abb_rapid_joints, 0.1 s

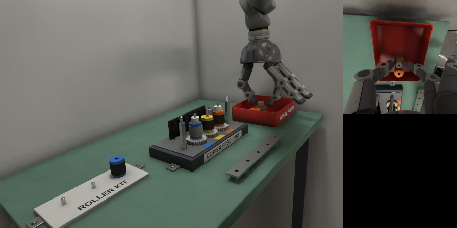R joints 7 59 -43 65 11 84 96, 655 -340 62, -5 -1 -100, -98 -21 5, 30, tips 0 -28 176, 30 122 159, 0 25 178, -30 121 160. Torso joints 687. Camera 180 319 276, 79 -54 -30, -58 -81 -9
MoveAbsJ [7.1,58.8,-42.8,65.3,11.3,83.9,96.1], vmax, fine, tool0;
g_MoveTo 29.9;
Set_thumb [0.0,-27.7,176.0];
Set_index [30.3,122.0,159.4];
Set_middle [0.0,25.5,178.0];
Set_ring [-30.3,121.3,160.0];
Set_torso [687.1];

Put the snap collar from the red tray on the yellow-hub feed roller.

g_MoveTo 23.9;
Set_thumb [0.0,-22.8,176.0];
Set_index [30.3,125.8,155.6];
Set_middle [0.0,20.4,177.9];
Set_ring [-30.3,124.3,157.0];
